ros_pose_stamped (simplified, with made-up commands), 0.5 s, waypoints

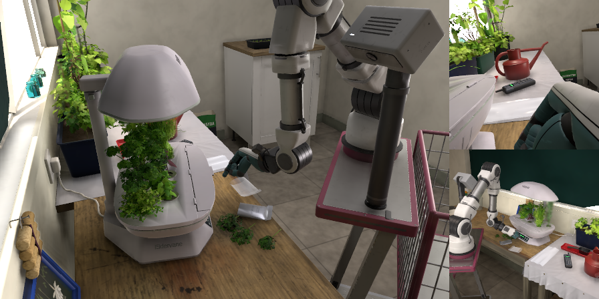R 648 149 85, 68 24 -70, 49 -85 18, 0, tips 21 45 80, 17 48 124, 6 43 74, -10 40 66. Camera 273 991 588, 37 -83 -42, -92 -40 -3
pose: {position: {x: 0.6479, y: 0.1492, z: 0.0848}, orientation: {x: -0.880, y: -0.270, z: -0.390, w: 0.015}}
gripper: {position: 0.0000}
thumb: {thumb_x: 0.0211, thumb_y: 0.0446, thumb_z: 0.0800}
index: {index_x: 0.0173, index_y: 0.0477, index_z: 0.1239}
middle: {middle_x: 0.0061, middle_y: 0.0435, middle_z: 0.0743}
ring: {ring_x: -0.0100, ring_y: 0.0401, ring_z: 0.0663}

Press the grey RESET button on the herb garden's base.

pose: {position: {x: 0.6329, y: 0.1385, z: 0.0929}, orientation: {x: -0.881, y: -0.269, z: -0.390, w: 0.013}}
thumb: {thumb_x: 0.0218, thumb_y: 0.0443, thumb_z: 0.0801}
index: {index_x: 0.0173, index_y: 0.0477, index_z: 0.1249}
middle: {middle_x: 0.0065, middle_y: 0.0433, middle_z: 0.0751}
ring: {ring_x: -0.0100, ring_y: 0.0401, ring_z: 0.0662}
